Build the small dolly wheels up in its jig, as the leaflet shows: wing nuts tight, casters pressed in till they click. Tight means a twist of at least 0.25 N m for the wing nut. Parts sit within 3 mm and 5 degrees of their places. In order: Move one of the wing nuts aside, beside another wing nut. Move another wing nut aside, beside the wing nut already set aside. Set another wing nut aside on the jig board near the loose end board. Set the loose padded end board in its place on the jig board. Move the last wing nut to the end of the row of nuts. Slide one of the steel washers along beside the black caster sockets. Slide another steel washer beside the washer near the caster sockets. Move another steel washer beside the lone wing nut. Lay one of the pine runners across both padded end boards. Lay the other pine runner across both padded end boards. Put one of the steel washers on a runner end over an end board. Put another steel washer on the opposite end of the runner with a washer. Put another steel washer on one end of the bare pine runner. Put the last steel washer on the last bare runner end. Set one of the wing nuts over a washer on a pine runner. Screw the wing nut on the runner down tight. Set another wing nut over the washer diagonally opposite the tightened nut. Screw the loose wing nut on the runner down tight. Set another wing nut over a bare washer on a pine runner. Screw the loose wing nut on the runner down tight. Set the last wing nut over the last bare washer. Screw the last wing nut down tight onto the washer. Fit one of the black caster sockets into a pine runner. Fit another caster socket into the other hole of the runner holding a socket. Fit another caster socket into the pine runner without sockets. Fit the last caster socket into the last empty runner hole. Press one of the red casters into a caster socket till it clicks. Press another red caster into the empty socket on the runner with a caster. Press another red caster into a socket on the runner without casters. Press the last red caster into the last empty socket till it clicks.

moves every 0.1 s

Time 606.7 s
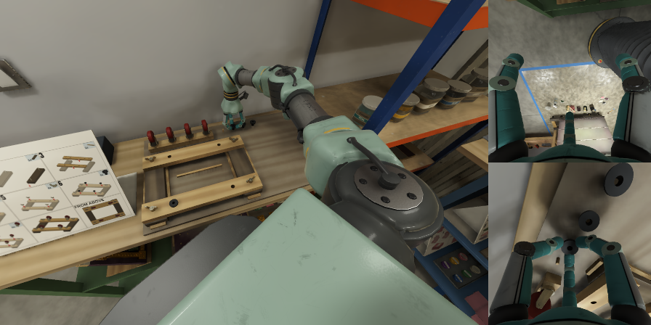C552 R490643411500600500531500405021t500481645i517509645m485508645e533566357 L375582220500600500574500567142t500582647i571459647m429459647e392507153 E458552

Rt500511495i485492492m515492492
Rt500521489i473485482m527487482
Rt500526485i468482476m532483476
R501495499t500519490i474484483m526487483
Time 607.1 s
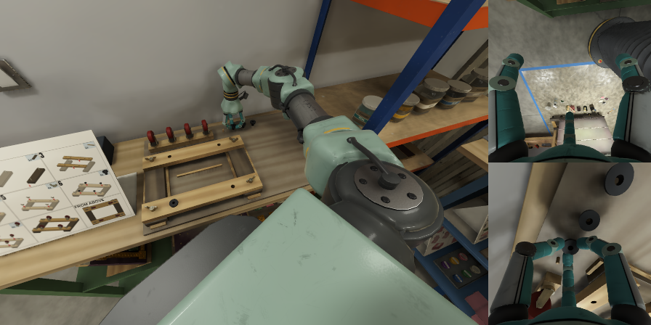C552 R490643411500600500531500405019t500483645i515512645m485504645e533566357 L375582220500600500574500567142t500582647i571459647m429459647e392507153 E458552

R502490499t500516492i477483485m524492486
R502485499t500515492i479481485m524496487
R502483499t500515493i480481486m523497488
R501485499t500514493i480482486m522497489
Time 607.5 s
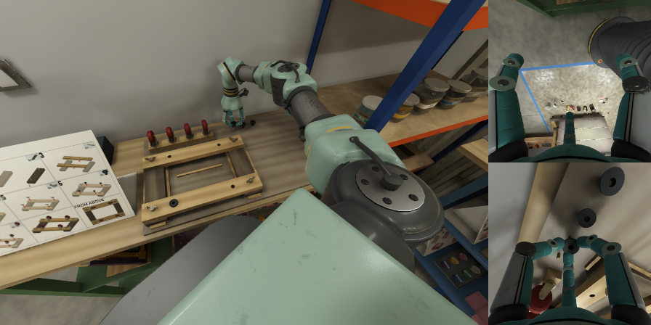C552 R491639411500600500531500405019t500483645i518510646m487506645e534564357 L375582220500600500574500567142t500582647i571459647m429459647e392507153 E458552

Rt500513494i479484487m520497490
Ri478486487m518496491
R501498498t500512494i478488487m516495492
Rm515495492
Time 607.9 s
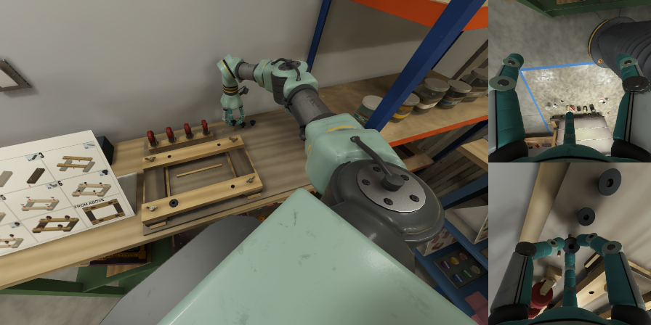C552 R490637411500600500531500405020t500483645i520509647m488508645e534563357 L375582220500600500574500567142t500582647i571459647m429459647e392507153 E458552

Rt500511495i478488488m514496493
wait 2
Ri478488487
R500498498
Rt501510496i479489488m513497494
hold
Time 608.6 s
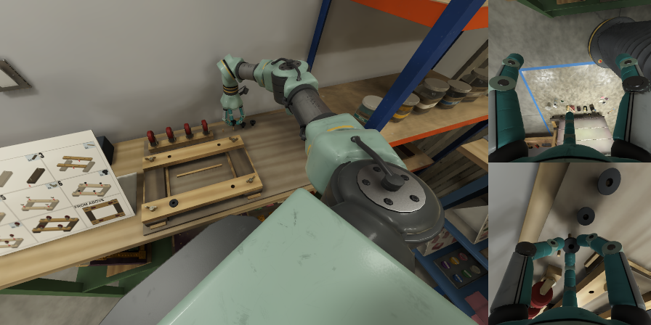C552 R490637411500600500531500405020t500482645i520510647m488508645e534562357 L375582220500600500574500567142t500582647i571459647m429459647e392507153 E458552

hold
R501486495t501508496i481490489m511498495
R501474489t501507497i482491490m509499496
R502464476t501506497i483491491m508500497
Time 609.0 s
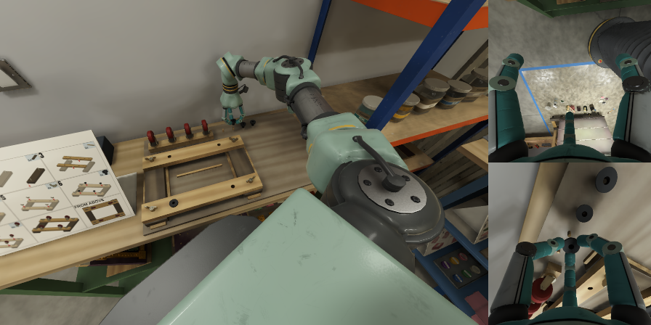C552 R490634410500600500531500405020t500482645i519510647m487508645e537560357 L375582220500600500574500567142t500582647i571459647m429459647e392507153 E458552

R503463462t501506497
R504466446t501507497i482490490m510498496
R504473434t501508496i480488488m512498495
R504481425t501509496i478487487m513497494
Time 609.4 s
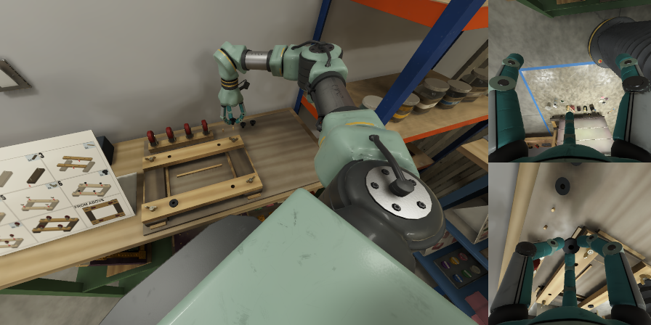C552 R491622394500600501531501405021t500482645i519510646m486508646e551553357 L375582220500600500574500567142t500582647i571459647m429459647e392507153 E458552

R504487421t501509496i479488488m514497494
R504492419t501510495i479488487m515497493
R503495417t501510495e514499497
R503499416t501510495e507501499
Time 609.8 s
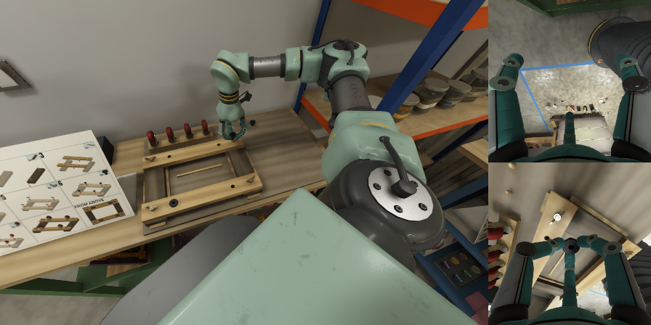C552 R492619366500600501531501405020t500483645i518511646m487508645e561551355 L375582221500600500574500567142t500582647i571459647m429459647e392507154 E458552

R504501416t501510495i478487486m516496492e500501499
R504504419t501511495i476486485m517496492e492506502
R504507422t501512494i475485484m517495491
R503511435t501512494i476486485m518495491
